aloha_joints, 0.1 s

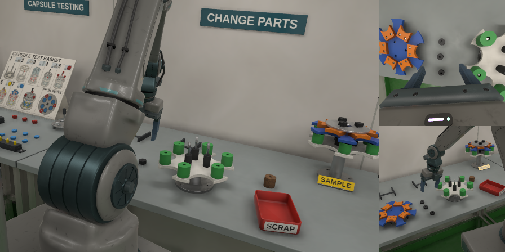R joints -9 26 24 111 -9 32 19, 500 266 144, 14 19 -97, 31 -94 -14, 82. Torso joints 551. Base. Camera -242 -330 476, 83 47 -30, 52 -85 8
[-0.161, 0.455, 0.422, 1.933, -0.159, 0.567, 0.339, 0.75, 0.551, 0.000, 0.000, 0.000]

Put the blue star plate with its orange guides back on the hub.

[-0.204, 0.628, 0.476, 1.697, -0.154, 0.720, 0.248, 0.75, 0.551, 0.000, 0.000, 0.000]
